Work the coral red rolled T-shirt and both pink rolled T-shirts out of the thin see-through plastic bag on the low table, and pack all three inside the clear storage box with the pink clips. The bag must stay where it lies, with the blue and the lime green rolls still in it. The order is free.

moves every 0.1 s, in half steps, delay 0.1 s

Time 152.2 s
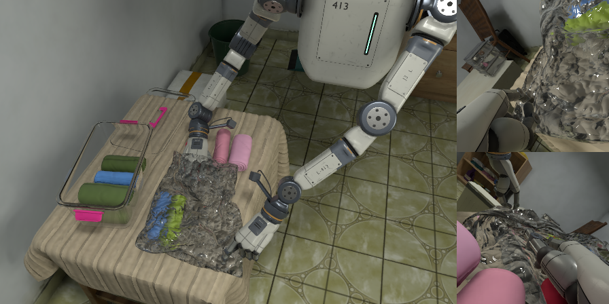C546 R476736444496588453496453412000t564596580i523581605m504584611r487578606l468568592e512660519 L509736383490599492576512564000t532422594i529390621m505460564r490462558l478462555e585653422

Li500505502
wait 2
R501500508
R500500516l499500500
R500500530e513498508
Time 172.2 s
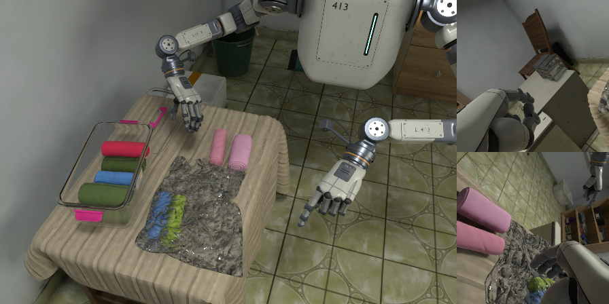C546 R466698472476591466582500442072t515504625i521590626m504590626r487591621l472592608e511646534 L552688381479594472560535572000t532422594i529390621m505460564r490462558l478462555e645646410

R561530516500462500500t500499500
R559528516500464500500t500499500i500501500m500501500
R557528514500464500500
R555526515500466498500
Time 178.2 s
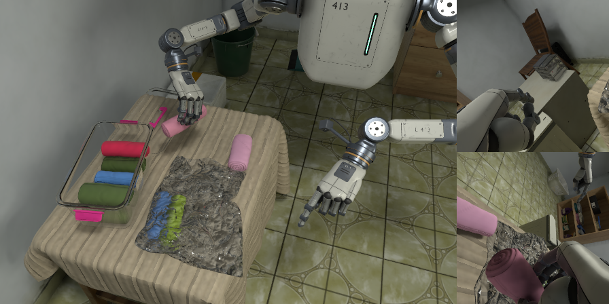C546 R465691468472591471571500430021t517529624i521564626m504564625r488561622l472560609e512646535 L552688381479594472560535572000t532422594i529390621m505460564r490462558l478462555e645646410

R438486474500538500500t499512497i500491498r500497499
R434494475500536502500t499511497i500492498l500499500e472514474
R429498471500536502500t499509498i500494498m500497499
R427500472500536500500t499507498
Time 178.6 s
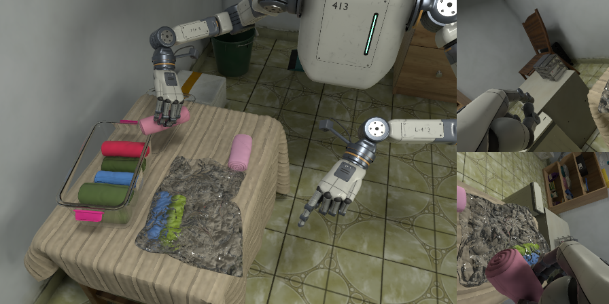C546 R452687463465592480549500413022t517528625i521564626m504564625r487560622l472560609e506647531 L552688381479594472560535572000t532422594i529390621m505460564r490462558l478462555e645646410

R427500472500536500500t499506499i500495499m500498500
R428500474500536502500
R428500474500536502500t499511498i500494499m500497499
R430502473500536502500t499511498m500497499
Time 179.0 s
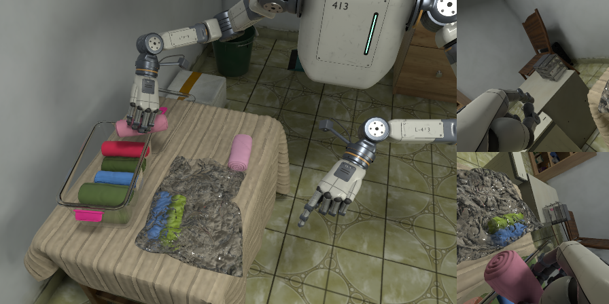C546 R436687457461592490524500403026t516524625i521565626m504565626r487560622l472559609e498649524 L552688381479594472560535572000t532422594i529390621m505460564r490462558l478462555e645646410

R432504473500536502500t499509498i500494498
R438510472500532502500i500495498m500498499r500497500
R450516477500526502500t499508499i500495499
R467516482500518500500
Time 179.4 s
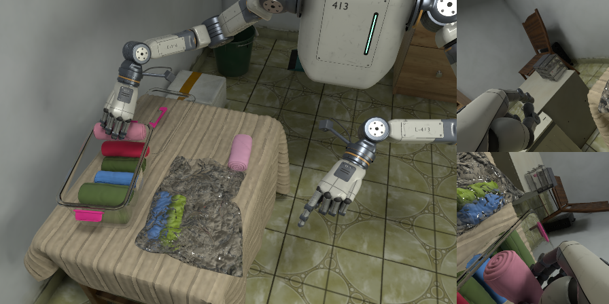C546 R421688451460591501498500400026t516524625i521565626m504564626r487560622l472559609e490649516 L552688381479594472560535572000t532422594i529390621m505460564r490462558l478462555e645646410

R480514489500510500500t499512498i500494499m500497499
R491508493t499511498
Rt499510498
R502500500500500502500t499509498i499495498m500498499
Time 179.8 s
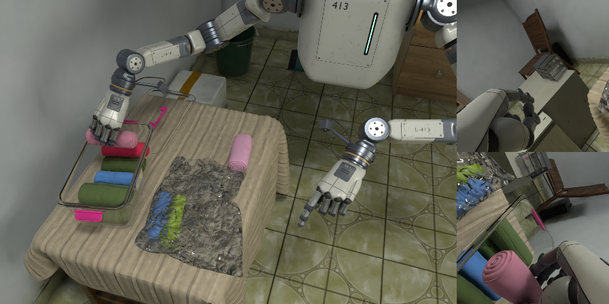C546 R416691449460592505489500401027t516523626i522565626m504565626r487559623l472559609e487650511 L551688381479594472560535572000t532422594i529390621m505460564r490462558l478462555e645646410

hold
Rt499508499i500496499
R500502502t499510498i500494499
R500508502t500515497i500492498m500496499
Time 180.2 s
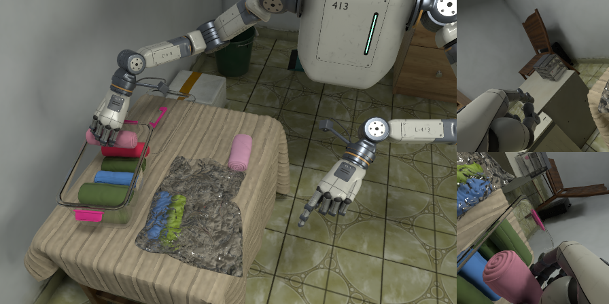C546 R416691449459591505489500401028t516522626i521565626m504565625r487559623l472559609e488650511 L552688381479594472560535572000t532422594i529390621m505460564r490462558l478462555e645646410

R501518504500498500500t500520495i499490497m500495498
R501532506500496498500t500522494i499489496m500494498
R501544510500496498500t500521494i499489497
R502550512500496500500t500520494i500489497
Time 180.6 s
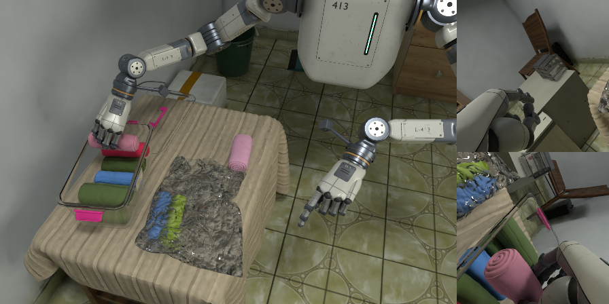C546 R416698450460592504491500400021t517528625i520563625m504563625r487559623l472559609e489651511 L552688381479594472560535572000t532422594i529390621m505460564r490462558l478462555e645646410

R502552512498494500500t500520494i500489497
R502552512500494500500
R502548512500496502500
R503540510500496500500
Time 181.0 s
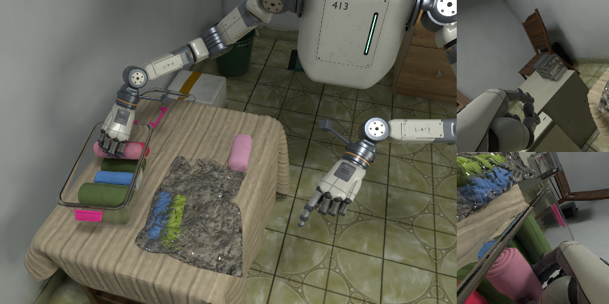C546 R416709453459591502495500400020t517529624i521563626m504563625r487559623l472559609e491654509 L552688381479594472560535572000t532422594i529390621m505460564r490462558l478462555e645646410

R503534508
R499524506
R501520508
R501516506
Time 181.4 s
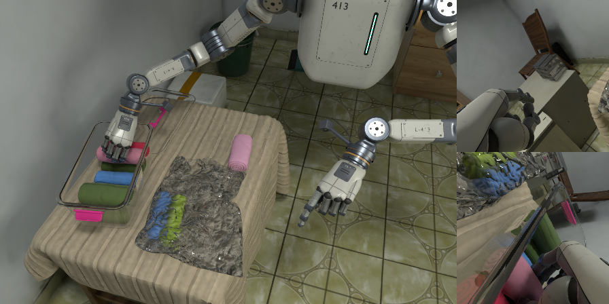C546 R416714454460592502496500400019t517529624i521563626m504563625r487559623l472559609e491655508 L552688381479594472560535572000t532422594i529390621m505460564r490462558l478462555e645646410

R501512504
Rr501495498
hold
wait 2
Rt500516495i500490497r500497499
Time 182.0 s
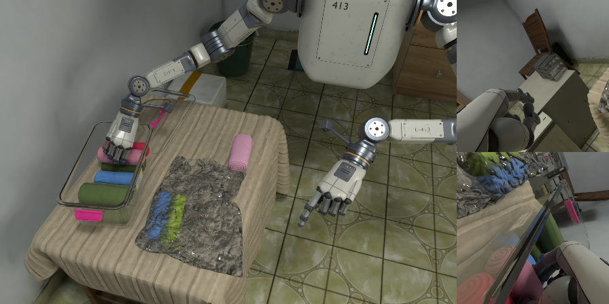C546 R416716455460591502496500400019t517530624i521563626m504563625r487559622l472559609e491655507 L552688381478594472560535572000t532422594i529390621m505460564r490462558l478462555e645646410

Rt499509498i500494498m501498499r500501499l500503500
Rt499499500i500502500m501503500r500507499l500508500
Rt498497500i500504500m500504500r501508499l500508500
Rt499498500i500502499r501507500l501508500
Rt499500500m500500499
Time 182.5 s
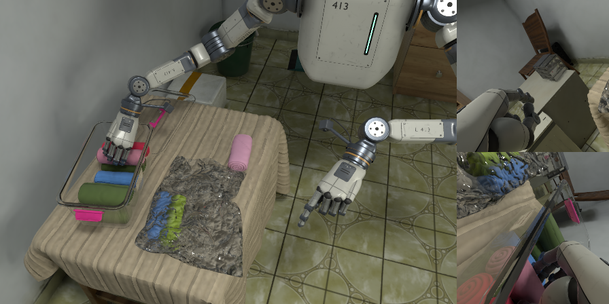C546 R417716455460592502496500400030t516525625i521570626m504569626r488567621l472567609e491655507 L552688381478594472560535572000t532422594i529390621m505460564r490462558l478462555e645646410

Rm500498499r500501500
Ri500497499m500497499
Rt499498499i499499499m500500499r500502500l500503500
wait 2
Rt499499500
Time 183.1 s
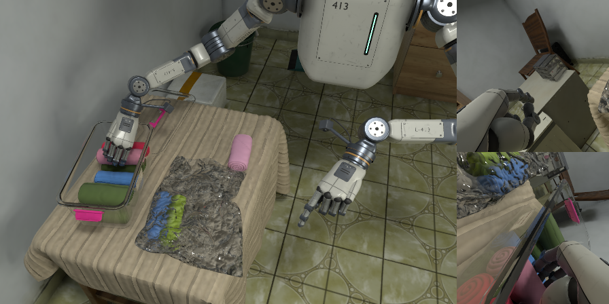C546 R417716455460592502496500400034t515523624i521572625m504572625r488570622l473572609e491655507 L552688381479594472560535572000t532422594i529390621m505460564r490462558l478462555e645646410

Rt499496500i500501500m501501499r500503500l500504500
Rt499495500i501502500m501502499
Rt499492500i501505500m501505499r500506500l500506500
Rt499492500
Rt500492501i500503500m500503500l500502500
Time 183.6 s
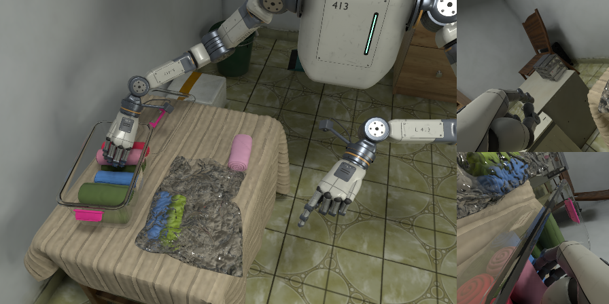C546 R417716455460592502496500400042t514520624i521576625m505577624r488576622l473578609e491655507 L552688381479594472560535572000t532422594i529390621m505460564r490462558l478462555e645646410

Rt500492501i500501500m499500501
R500500502t500491501m499500501r500501500l500501500
R500496502t500491500
R500486502t501491500i500501500m500501500r500502500l500502500
R500472502t501491500
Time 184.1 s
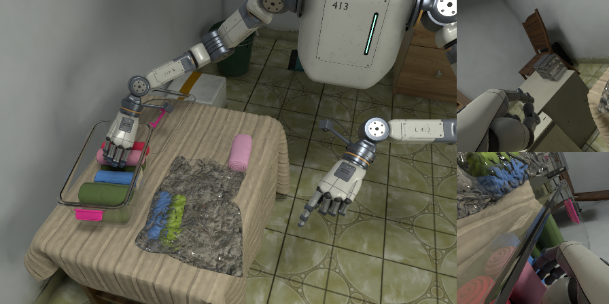C546 R417716455460592502496500400047t514516624i521578625m504578625r488578622l473580609e491655507 L552688381479594472560535572000t532422594i529390621m505460564r490462558l478462555e645646410

R501458504t501491500i500502500m500502500r500502500l500502500
R500444502500500502500
R504434499t500501500r500501500
R508430499t500505500
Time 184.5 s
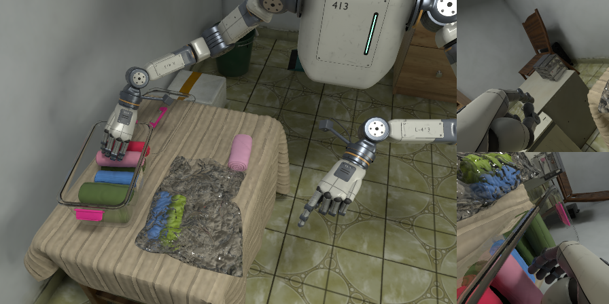C546 R417707455459591502496500400058t515507624i521580625m504580625r488580622l473582609e491653512 L552688381479594472560535572000t532422594i529390621m505460564r490462558l478462555e645646410

R508436501t500506500
R506454499
R504472499
hold
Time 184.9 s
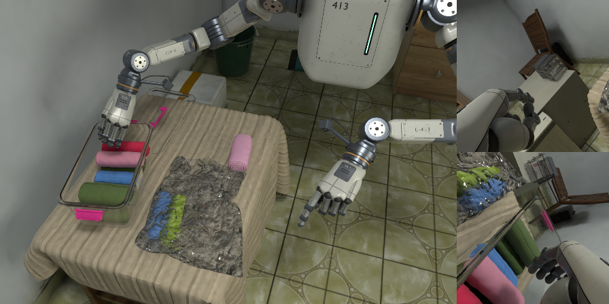C546 R418694455459591502496500400053t515512624i521580625m504580625r488580622l473582609e491649516 L552688381478594472560535572000t532422594i529390621m505460564r490462558l478462555e645646410

hold
hold
R510500501500496500500t500499500i500502500m500503500r500503500l500503500
R525500505500488500500t500497500i500504500m500504500r500505500l500504500
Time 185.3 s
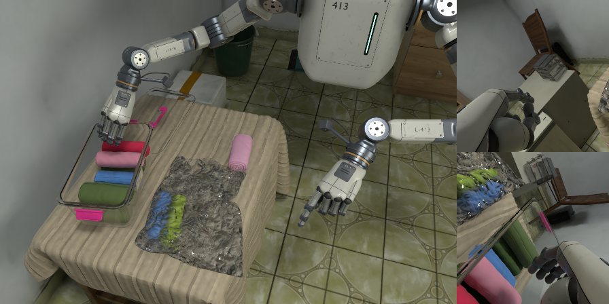C546 R419693455459591502496500400053t515513624i521580625m504580625r488580622l473582609e491649517 L552688381479594472560535572000t532422594i529390621m505460564r490462558l478462555e645646410

R544500510500478500500m500504500r500504500
R558498514500472498500t500496500i500504500m500504500r500504500l500504500
R569498515498468498500t500497500i500503500
R573498514498464500500t500496500i500504500m500504500r500504500l500503499
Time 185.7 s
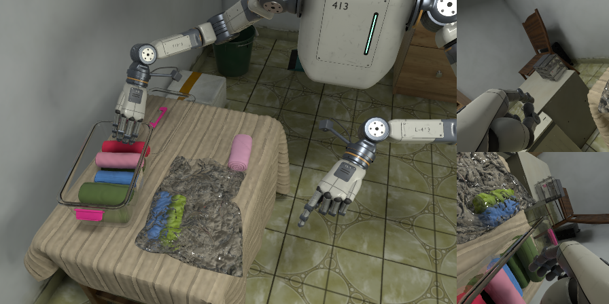C546 R429693457460591495513500401061t515509624i521585625m504585625r488586622l472589609e495649521 L552688381479594472560535572000t532422594i529390621m505460564r490462558l478462555e645646410

R573500516500464500500
R573500516500464498500t500496500i500504500m500504500r500504500l500503499
R573498514500464498500r500502500
R575498514500464500500t500496500i500503500m500503500r500503500l500502499
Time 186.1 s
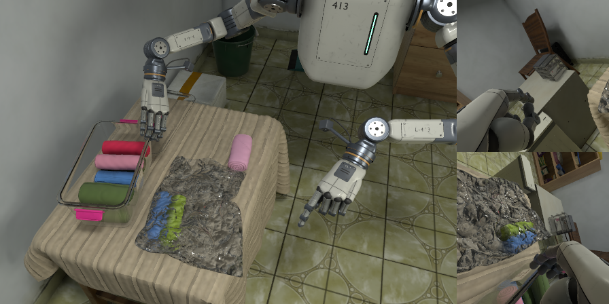C546 R447692460463591482542499409070t515505624i521590625m504590625r488590622l472592608e504648529 L552688381479594472560535572000t532422594i529390621m505460564r490462558l478462555e645646410

R575502516500462500500l500501499
R573506516500464498500t500497500i500503500m500503500r500503500l500503499
R575514514500464498500
R577520514500464498500t500497500i500503500m500503500r500503500l500502499
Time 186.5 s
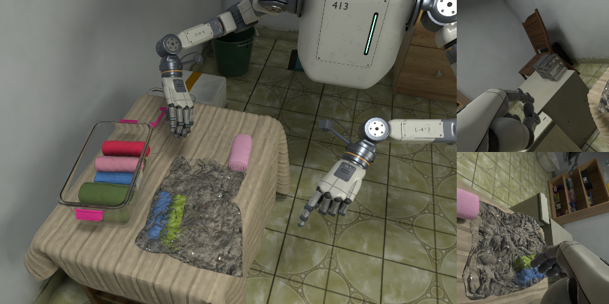C546 R464694463469591473565500424077t515501624i521593625m504593625r488593622l472595607e511646534 L552688381479594472560535572000t532422594i529390621m505460564r490462558l478462555e645646410

R579526513500464500500r500502500
R579528513500464500500t500497500i500503500m500502500r500502500l500502499e530498510
R579530513500464500500e527498508
R579530515500464498500t500498500i500502500m500503500r500503500l500505498e529504504
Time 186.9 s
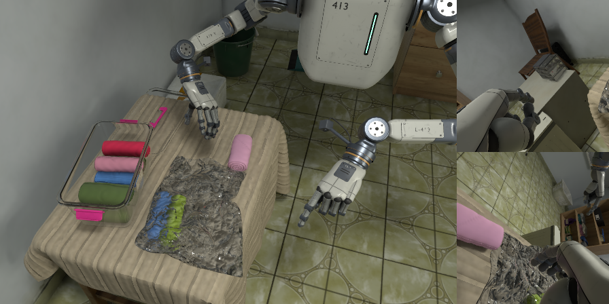C546 R479699466476591466581500442082t515498624i521595625m504595625r488596622l473594608e516645536 L552688381479594472560535572000t532422594i529390621m505460564r490462558l478462555e645646410

R577528514500464498500r500502500e529504502
R576528512500464500500t500498500i500502500r500502500l500503498e523498505
R574528512502464500500e517494506
R568526513500468500500e513494506
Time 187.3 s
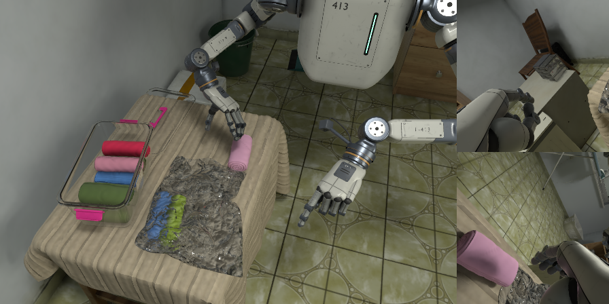C546 R496705469486591461594500466087t515496624i522598625m504598625r488598622l473597606e522645538 L552688381479594472560535572000t532422594i529390621m505460564r490462558l478462555e645646410

R552520509500476498500l499503499e509496505
R535514507500484498500
R517506504
hold
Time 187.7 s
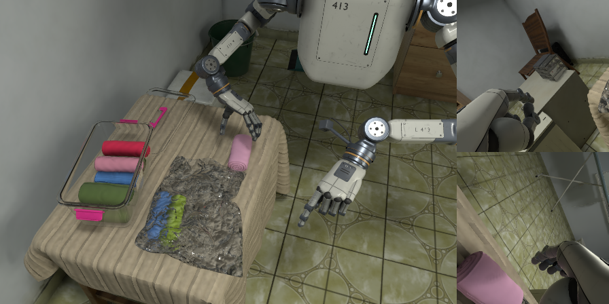C546 R506709470493591459598500481088t515495624i522598625m504598625r488598622l472598606e525644539 L552688381479594472560535572000t532422594i529390621m505460564r490462558l478462555e645646410

hold
R500504500t500501500i499499500r500499500l500499500
R500510500t500502500
R500518500t500507501i500497501m500498500
R502526500502498502500t500501500i500499500m500499500r500498500l500501500
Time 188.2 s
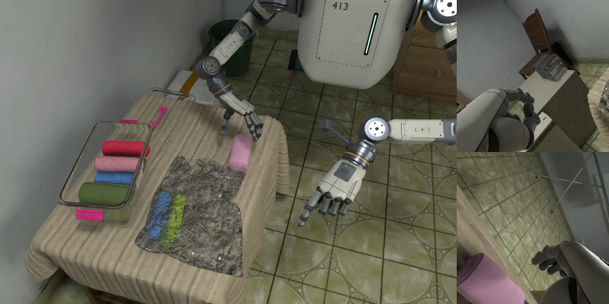C546 R506710471493591459598499481087t515496624i521598625m504598625r488598622l473596607e525644538 L552688381479594472560535572000t532422594i529390621m505460564r490462558l478462555e645646410

R502530502t500506501i500497500m500498500
R500530502t500499500i500499500
R502532502t500504500m500498500
R502532502t500498499m500499500
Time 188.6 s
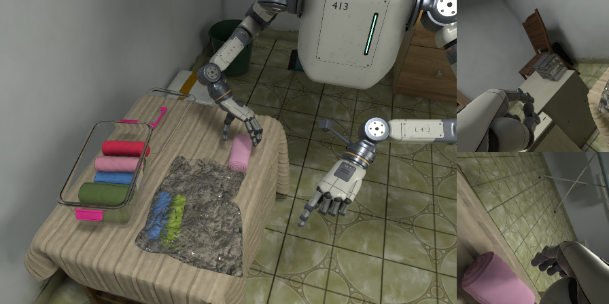C546 R507716471492591460598500482079t515501625i521595626m504596625r488596622l473596606e524646537 L552688381479594472560535572000t532422594i529390621m505460564r490462558l478462555e645646410

R500530500
R500530500t500497500
R500530502
R500528500
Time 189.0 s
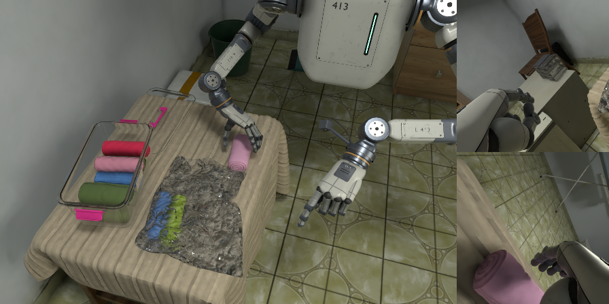C546 R507723471493591460598500482081t515499624i521595626m504595625r488596622l473596606e524649535 L552688381479594472560535572000t532422594i529390621m505460564r490462558l478462555e645646410

R500522500
R500514500
R500506500
hold
